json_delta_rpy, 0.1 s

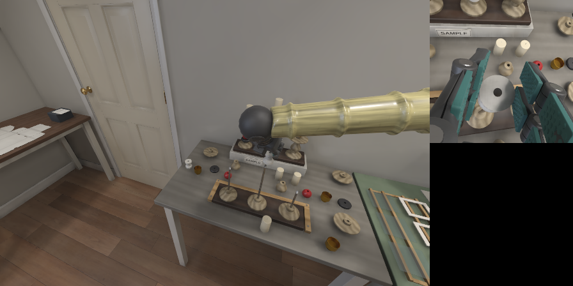R 665 -63 320, 61 -30 -73, -44 -90 0, 36. Base. Camera 136 19 695, 79 19 -58, 23 -97 0

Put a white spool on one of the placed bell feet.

{"arm": {"position": {"x": -1.8, "y": 1.7, "z": -3.7}, "grip": 0.24}}
